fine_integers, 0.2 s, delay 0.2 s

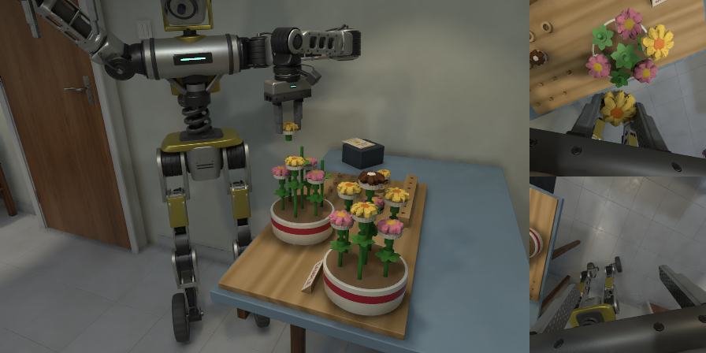R 401 -269 551, 0 0 -100, 0 -100 0, 110. L 435 217 297, -1 0 -100, 31 -95 0, 44. Base. Camera 1354 -16 572, -90 16 -40, 19 98 -4
40145,-26882,55149,-31415,-1,-4,11000,43452,21693,29687,-30985,-4998,79,4358,0,0,0

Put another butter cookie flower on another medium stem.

40120,-26836,55169,-31412,-1,-3,11000,43717,21446,29481,-31029,-4986,40,4000,1,5,1
